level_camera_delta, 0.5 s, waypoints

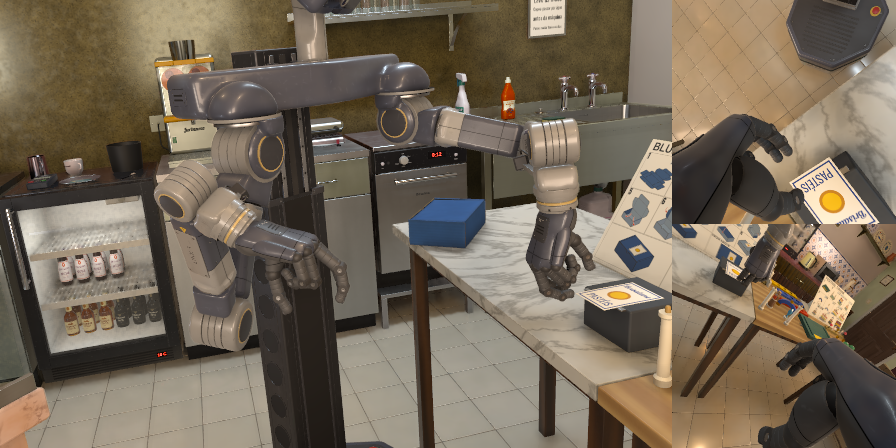R -62 342 805, 26 97 -5, 94 -26 -20, 71, tips 16 4 124, 23 89 125, 6 90 125, -10 40 66, -21 39 60. L 361 388 920, 65 74 15, 72 -67 16, 40, tips 15 -19 125, 23 -73 125, 6 -74 125, -10 -40 66, -21 -39 60. Base. Camera 1335, -2 28 96, 100 8 0

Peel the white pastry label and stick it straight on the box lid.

R500500500500500500499t500500500i500500500m500500500r500500499l500500500 L528530514500500500492t500497500i501502500m500503500r501500499l501500499 B500500500
